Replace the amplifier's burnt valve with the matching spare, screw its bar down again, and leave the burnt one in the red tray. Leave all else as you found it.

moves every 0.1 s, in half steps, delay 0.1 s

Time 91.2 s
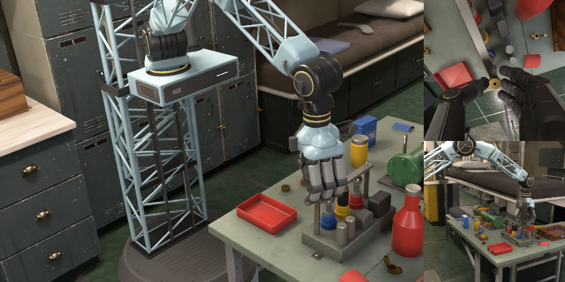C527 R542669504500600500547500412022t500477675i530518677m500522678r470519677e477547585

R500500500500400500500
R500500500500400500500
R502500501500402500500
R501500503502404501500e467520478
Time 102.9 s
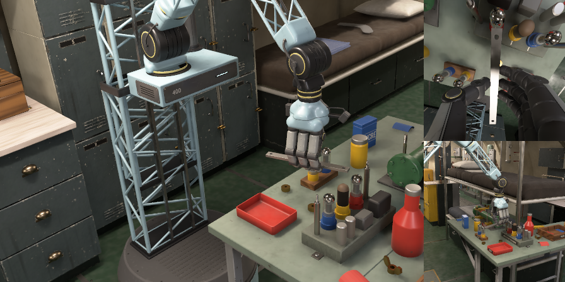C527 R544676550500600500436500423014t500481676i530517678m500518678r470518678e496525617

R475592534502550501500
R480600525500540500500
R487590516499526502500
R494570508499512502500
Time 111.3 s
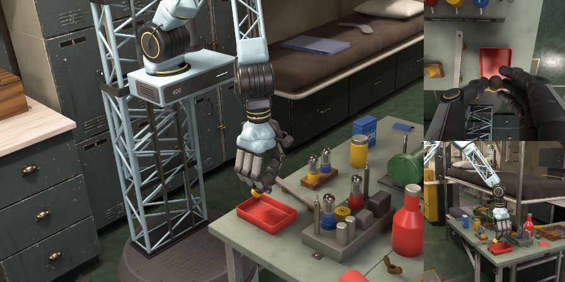C527 R512683541501600499425500433025t500477676i530518677m500524679r470519677e503529619

hold
Ri500501500
Rt500503499r500501500
R498512499
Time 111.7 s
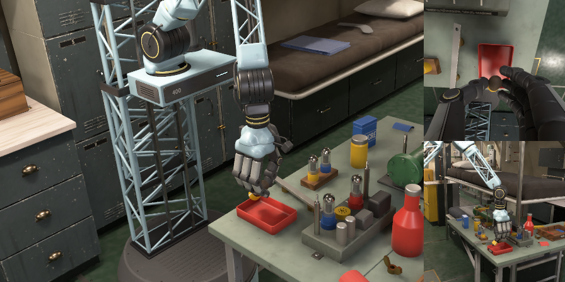C527 R512684541500600500426500433025t500476676i530519677m500524679r470519677e503529619

R497530501
R497544501
R499542502t500504499
R502532496
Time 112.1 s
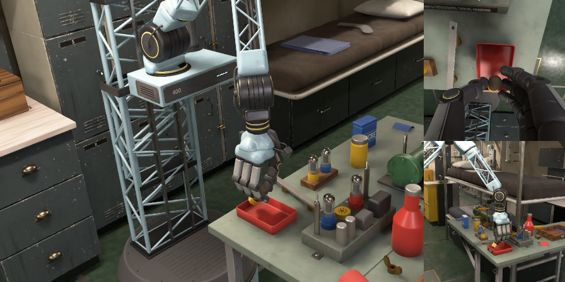C527 R512689541500600500426500433025t500476676i530520677m500524679r470520677e504532616

R506520492
R511516488
R514514487
R514518487
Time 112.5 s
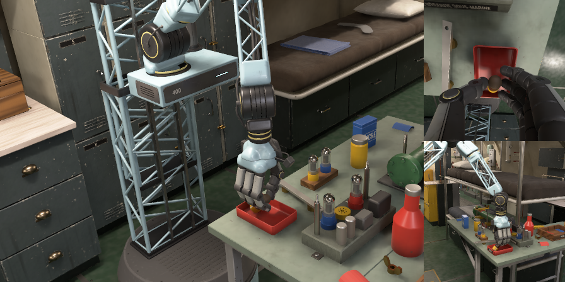C527 R513694539500600500426500433025t500476676i530520677m500524679r470520677e506535613

R512522486
R511522488
R510520489
R506516492
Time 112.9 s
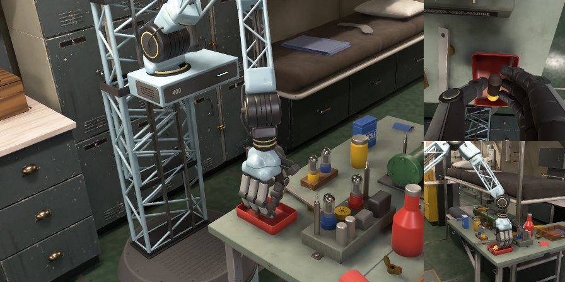C527 R516698536500600500426500433025t500476676i530520677m500524679r470521677e509540609

R502510496
hold
hold
hold
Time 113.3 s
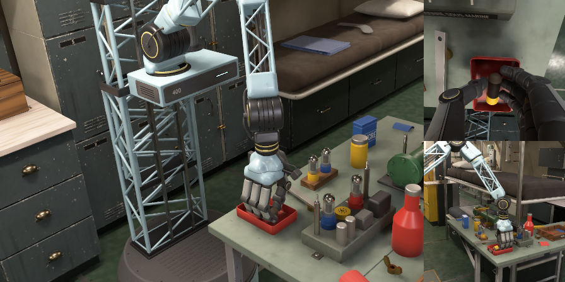C527 R516700536500600500426500433025t500476676i530520677m500523679r470521677e509541608

R500500500500498500500t500502499m500497499
Rt500501500m500499500r500499500
Rt500499500i500501500m500501500r500501500
R500496500m500501500
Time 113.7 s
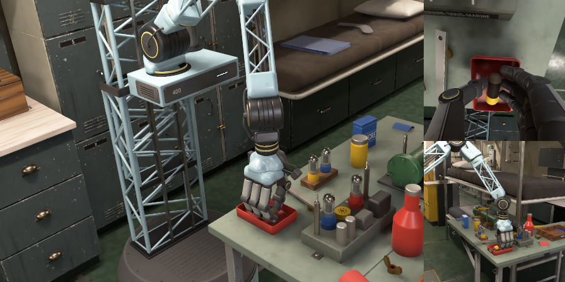C527 R516700536500600500426500432027t500475677i530520677m500524679r470522677e509541608

R500480500t500499500i500502500m500501500r500502500
R502460501498502499500t500499500i500502500m500501500r500502500
R503444506496506498500t500495500i500505500m500505500r500505500
R509440516495512497500t500494499i500507500m500505499r500507500
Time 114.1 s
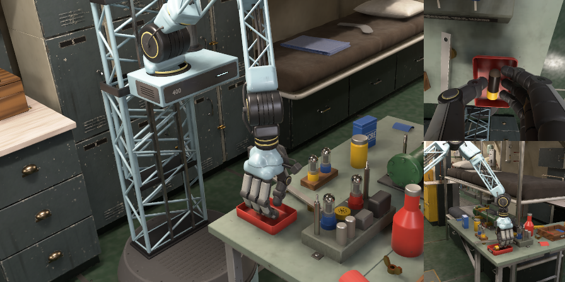C527 R516693536501600499425500434031t500473677i530523677m500526679r470524677e508537612

R527438535487528491500r500505500
R543442555478542486500i500504501r500503501
R547454561475546487500t500499500
R543468555476542490500
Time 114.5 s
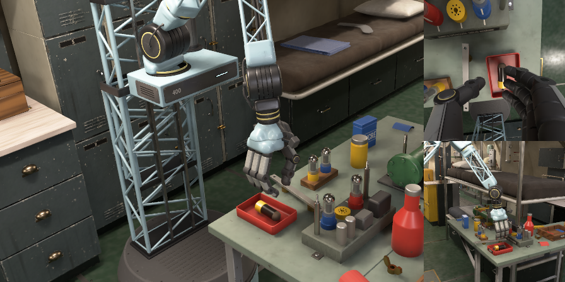C527 R524682545507599485411499454039t500468676i530529678m500530678r470530678e507525628

R540480548480540491500i500501500
R534484543481534492500
R530488536484528496500
R525492529485524499500
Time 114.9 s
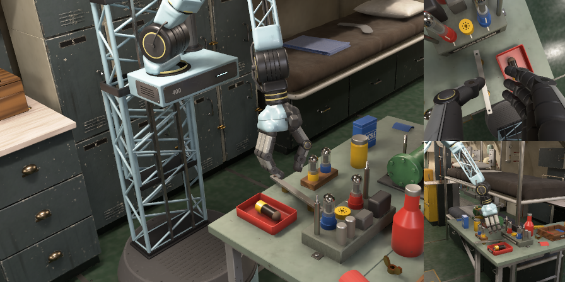C527 R530678553507596471403500475039t500468676i530530678m500530678r470530678e510521641

R524494528487522500500
R524492528487522500500
R524492528487522500500
R524494527487522502500
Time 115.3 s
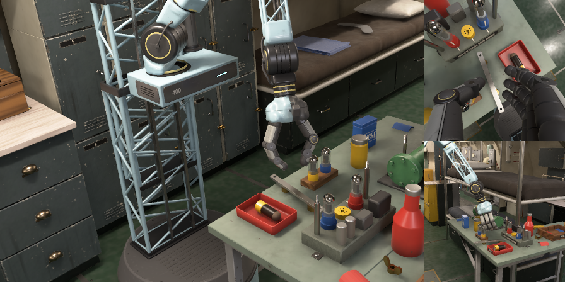C527 R535677558502592462400499492039t500468676i530530678m500530678r470530678e520523655

R523496526487520502500
R523496526487520502500
R521498525487520502500
R523498526487520502500
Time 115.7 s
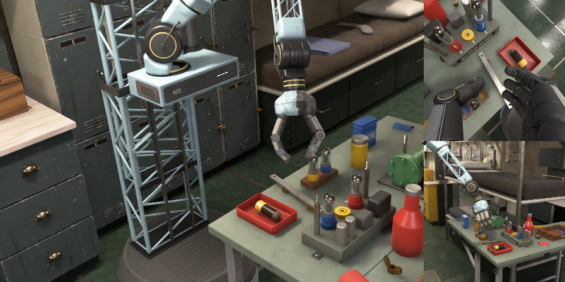C527 R540675564494588453400498508039t500468676i530530678m500530678r470530678e535533679

R523496526486520504500
R523496526486522504500e558584605
R527498530486524506500e554596608
R529500531486526506500e549608608
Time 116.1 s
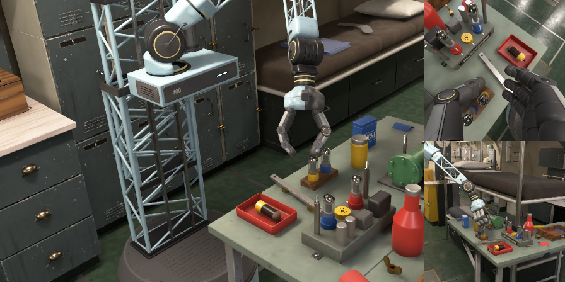C527 R545674569484583447403497524039t500468676i530530678m500530678r470530678e547549700

R530500534485526508500e543614602
R528500533485526508500e535610588
R529506531485526508500e530616579
R526512527486526509500e527616564
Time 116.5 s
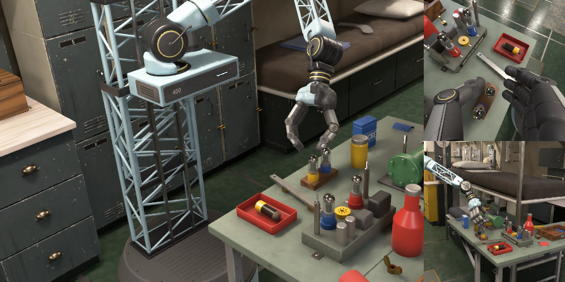C527 R550674576470576443409496542039t500468676i530530678m500530678r470530678e554572719

R517510518490516506500
R506504506496506503500
R496500498
hold
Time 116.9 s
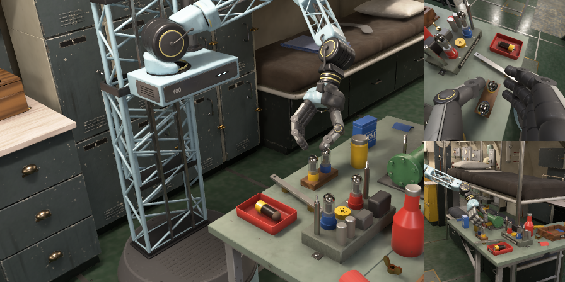C527 R552675578464573442413496549039t500468676i530530678m500530678r470530678e556582723

hold
hold
R499522497
R500542496
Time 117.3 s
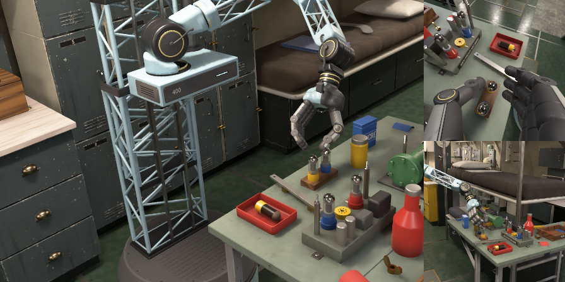C527 R552675578464573442413496548039t500468676i530530678m500530678r470530678e556581723

R502554496
R500548500
R499542502
R500534500
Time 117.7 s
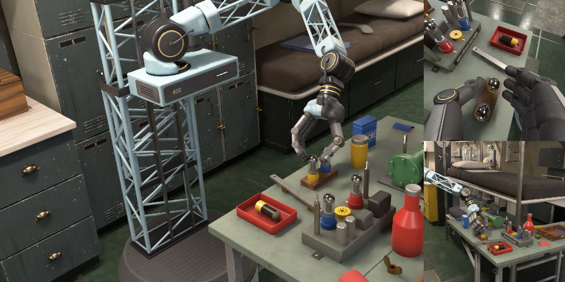C527 R552686578464573442413496549039t500468676i530530678m500530678r470530678e559588721

R498522499
hold
hold
hold
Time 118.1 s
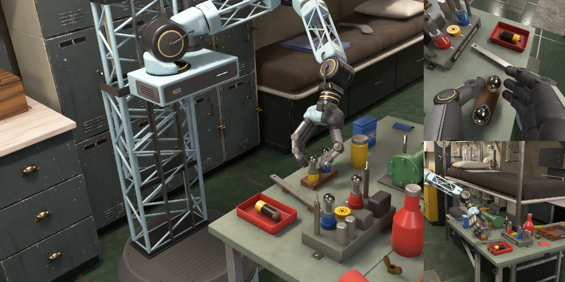C527 R552689577464573442413496548039t500468676i530530678m500530678r470530678e559590721

R500500500t500502500i500498500m500498500r500498500
Rt500505500i500495500m500495500r500495500
Rt500505500r500495500
Rt500505500i500495500m500495500r500495500
Rt500504500i500496500m500495500r500496500
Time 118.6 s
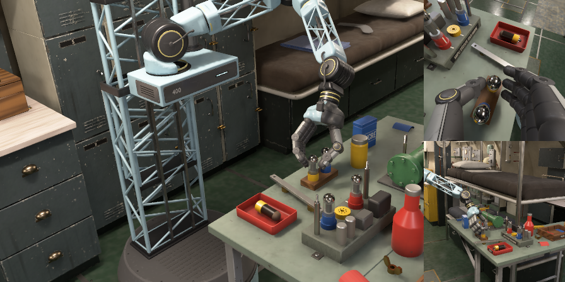C527 R552689577464573442413496548031t500472676i530525678m500526678r470525678e559590721

Ri500499500m500499500r500498500
Rt500505498i500498499m500498499r500497499
Rt500506498i500498499m500497499
Rt500507498i500497499m500495499r500497499
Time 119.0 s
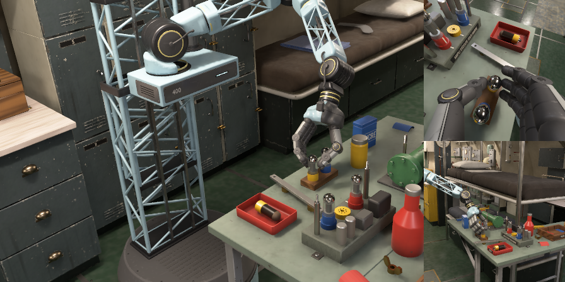C527 R552689577464573442413496548027t500475676i530523678m500524678r470522678e559590721

Rt500505499
hold
Rm500493498r500499500
Ri500499500r500499500
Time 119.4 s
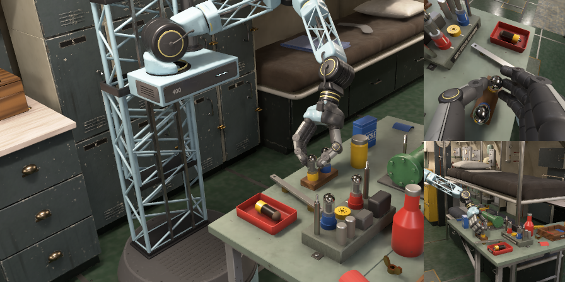C527 R552689577464573442413496548025t500477675i530520677m500525678r470520677e559590721

R500498500t500505499i500498500r500498500
R500490500t500506498m500493498
R498480499m500492498
R499468493t500505499m500494499
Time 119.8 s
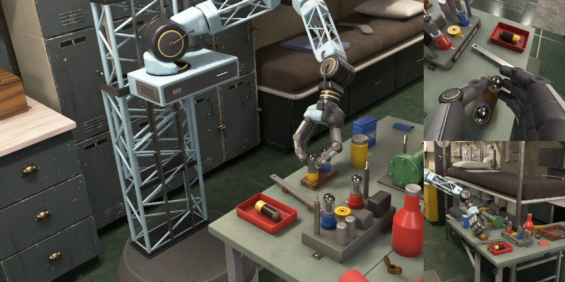C527 R552688578464573442413496548025t500477675i530519677m500525678r470518677e559589721

R503458481t500504499
R509448453t500502499i500501500r500501500
R512444425t500501500m500495499
R515448404t500501500i500502501r500502501
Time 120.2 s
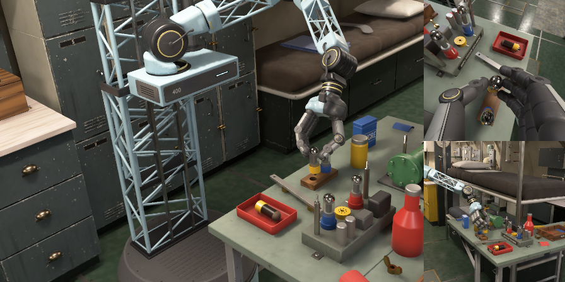C527 R554678569464573442413496549025t500476676i530519677m500525679r470518677e560584715

R516456397t500501500
R519464392
R520470390m500496499r500501500
R518478389t500501500i500501500
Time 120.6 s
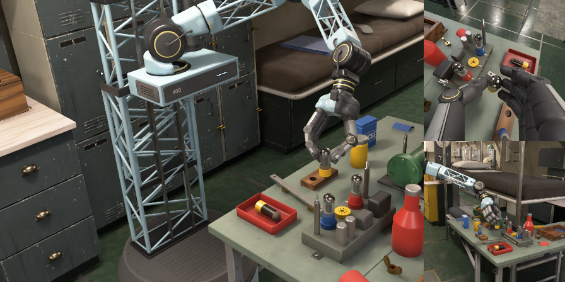C527 R558670547464573442413495549026t500476676i530520678m500525679r470520678e563583695

R520484390m500497499
R518498398
R515512413
R509524444
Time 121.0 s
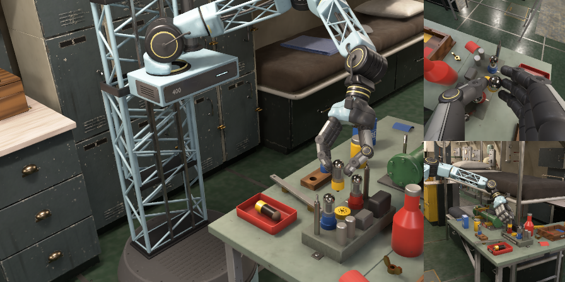C527 R561669529463573443413495549026t500475676i530521678m500524679r470520678e564585680

R506528472
R502520492
hold
hold
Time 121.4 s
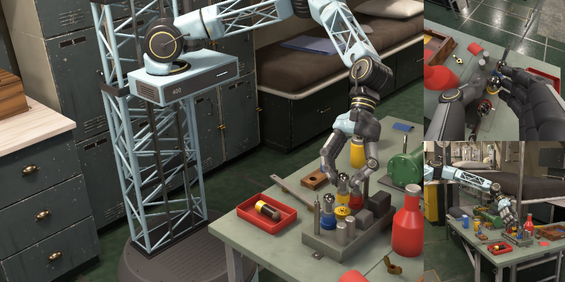C527 R562673523464573442413496549026t500475676i530521678m500524679r470520678e565590672

hold
R500508500r500501500
R498514499
R496518498
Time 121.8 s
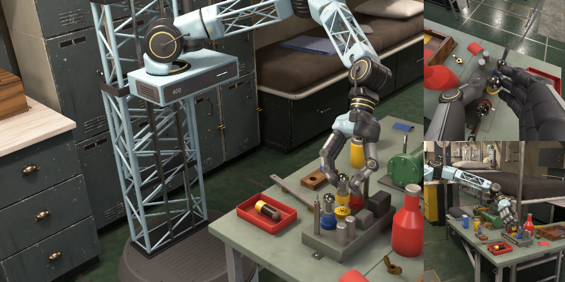C527 R562675523464573442413496549026t500475676i530521678m500524679r470521678e565590671

R498518499
R498516499
R500514500
R500510500
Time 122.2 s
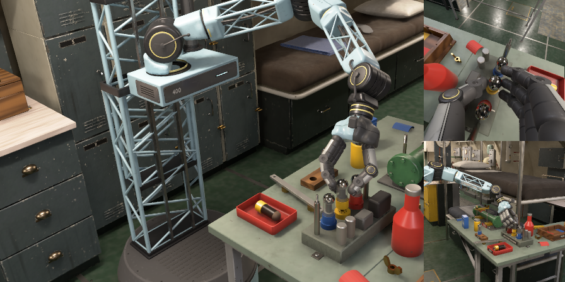C527 R561678523464573442413496549026t500475676i530521678m500524679r470521678e566592671

R500508500
R500508500
R500508500
R500508500
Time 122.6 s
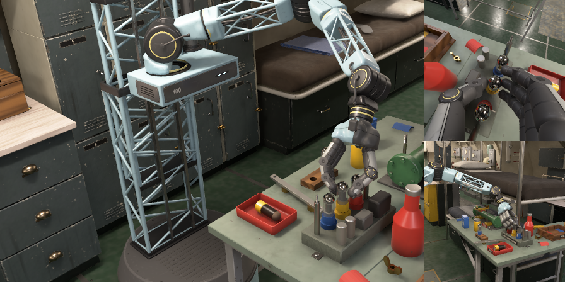C527 R561680523464573442413496549026t500475676i530521678m500524679r470521678e566593671

R500506500
hold
hold
hold
Rt500501500m500499500
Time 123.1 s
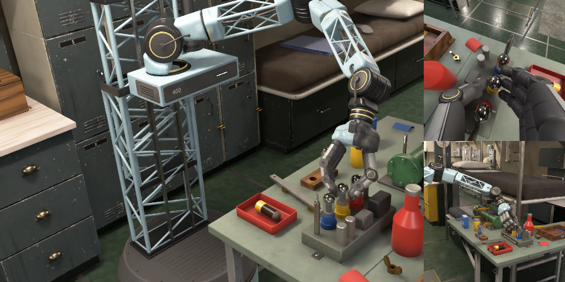C527 R562681523464573442413496548026t500475676i530521678m500524678r470521678e566594671

R498500499500498500500t500500499m500499500
Rt500499500i500501500m500501500r500501500
R500498500500500500500t500499500
R500490500500502500500t500499500i500502500m500502500r500502500
R500478500t500498500i500502500r500502500
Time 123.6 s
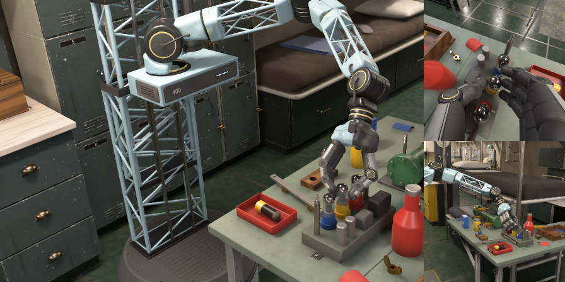C527 R562680522464573442412496548028t500474676i530522678m500525679r470522678e566593671

R500462500t500495500i500505500m500505500r500506500
R496454503t500495500i500506500r500506500
R485456508m500502499
R473462513
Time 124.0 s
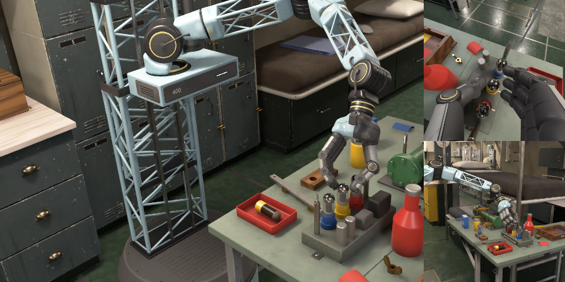C527 R561673523464573442413496548037t500470676i530527678m500530679r470528678e565588672

R467478516
R469494515
R480508512
R493514505
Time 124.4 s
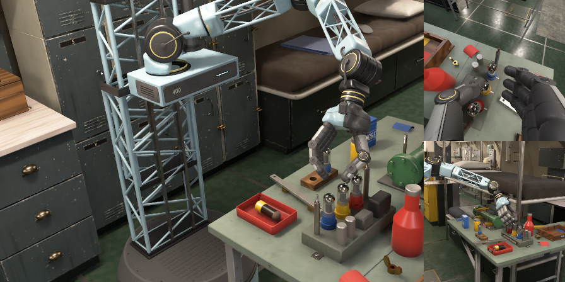C527 R556669526464573442413496548038t500469676i530529678m500529678r470529678e564584675

R500518500
R501520498
R500524500
R497530501t500499500
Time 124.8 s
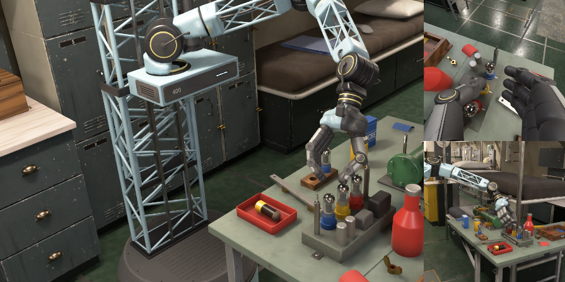C527 R555671526465573441413497549036t500470676i530529678m500529678r470529678e564585676

R497534501
R497536501t500498501
R497536501
Rt500497502
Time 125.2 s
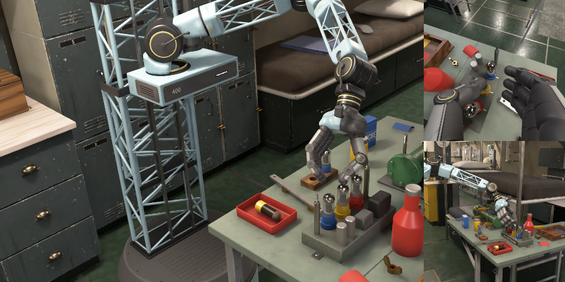C527 R555672526466572439413500549035t500471674i530529678m500529678r470529678e564585676

hold
Rt500496503
R497532501t500497502i500499500m500499500r500498500
R497518501t500501502i500497500m500496500r500497500
R496500503t500500501i500499500m500499500r500499500
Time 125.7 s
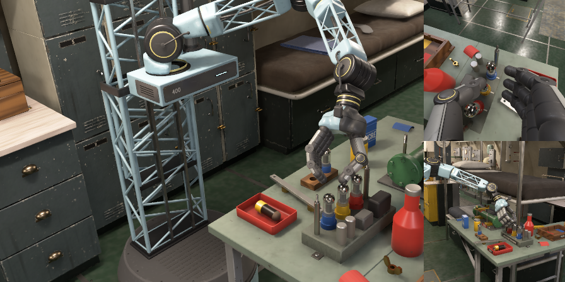C527 R555672526467572439413501549035t500471675i530528678m500529678r470528678e564585676

R494488506511496506500t500504500i500497500m500498500r500498500
R490480511512490502500t500507498i500496499m500497499r500496499
R483482520516478495500t500507498i500496499m500496499e471416491
R478494529521470491500t500506498i500496499m500496499r500496499e458394489
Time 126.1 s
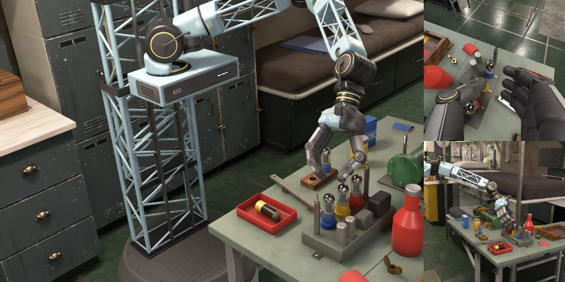C527 R554669528468575442410497544028t500474674i530525677m500525677r470525678e561575676

R476506537525464491500t500497502i500502501m500501501r500502501e447384476
R475510539527462492500e437382460
R474514541530460491500e431388450
R473518542532458492500e424396435
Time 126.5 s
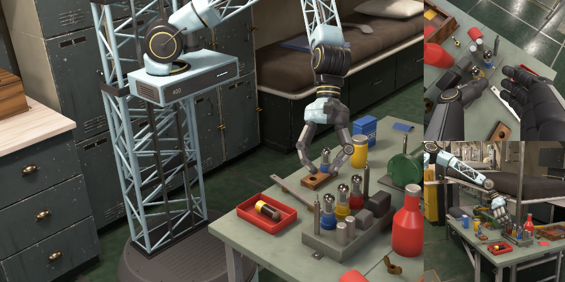C527 R549671536487586451402497520028t500474676i530525678m500525678r470525678e549552669

R472524544534454495500
R471532546537452499500t500499500
R469540549539448503500
R469552554542444506500
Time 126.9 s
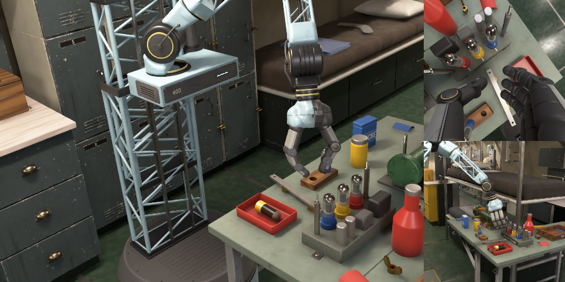C527 R544677545502596471401498487030t500473676i530526678m500525678r470526678e533536653

R472568553540446510500
R476580546535452512500
R484576530525468509500
R491558513513486505500e519538465
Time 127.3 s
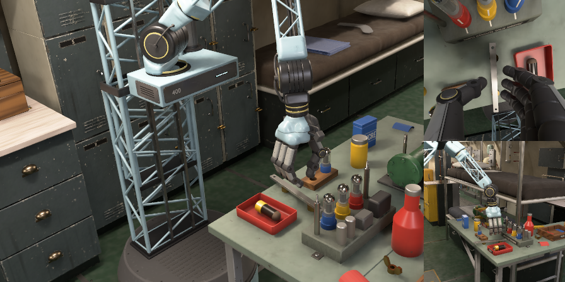C527 R539689555502600494410499456030t500472676i530526678m500525678r470526678e530538641

R495532504
hold
R500500500500500500500
hold
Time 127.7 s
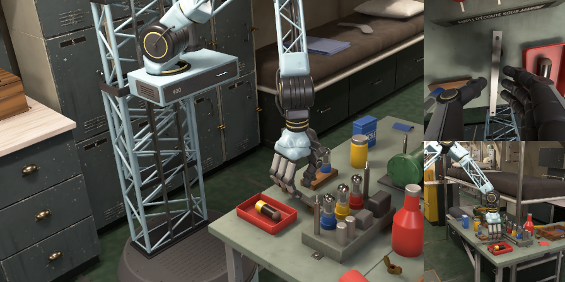C527 R538697557500600500413500450030t500472676i530526678m500525678r470526678e533543637

R500502500
R498518499
R496532498
R498536499
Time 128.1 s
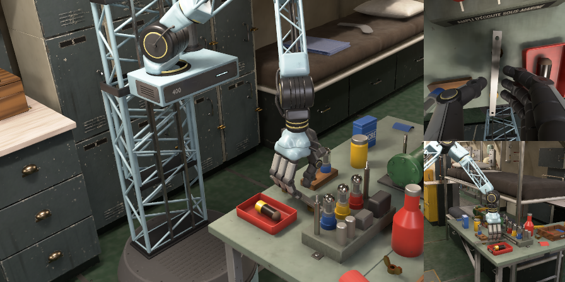C527 R538698557500600500413500450030t500472676i530526678m500525678r470526678e533544636

R498528499
R500514500
hold
hold
